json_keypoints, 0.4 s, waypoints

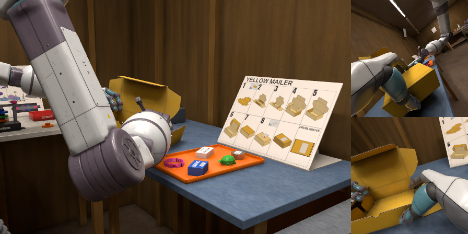R 613 -105 54, 26 83 -49, 96 -26 8, 102, tips 22 1 155, 32 116 157, 5 129 154. L 621 95 102, -8 -65 -76, 10 75 -65, 96, tips 22 4 153, 30 -111 154, 6 -112 154. Base. Camera -427 -907 362, 83 53 -19, 54 -84 0
{"right": {"points": [581.4, -205.0, 113.4, 554.1, -89.7, 49.6, 671.5, -121.2, 58.9], "thumb": [21.6, 0.6, 155.3], "index": [32.2, 116.4, 157.1], "middle": [5.2, 129.5, 153.8]}, "left": {"points": [630.4, 173.0, 193.3, 626.5, 138.8, 64.7, 614.9, 51.9, 140.0], "thumb": [22.0, 4.5, 152.7], "index": [29.5, -111.0, 154.3], "middle": [5.9, -112.1, 154.4]}, "base": [0.0, 0.0, 0.000]}

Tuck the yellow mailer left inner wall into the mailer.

{"right": {"points": [583.2, -203.6, 109.4, 563.2, -90.8, 47.4, 661.5, -116.1, 53.0], "thumb": [21.8, 10.0, 156.6], "index": [29.5, 114.5, 157.2], "middle": [6.2, 119.5, 154.9]}, "left": {"points": [630.9, 172.7, 192.5, 624.0, 116.2, 83.1, 618.3, 73.5, 120.3], "thumb": [22.9, -38.8, 151.3], "index": [29.5, -87.5, 153.5], "middle": [5.9, -100.9, 153.4]}, "base": [0.0, 0.1, 0.000]}
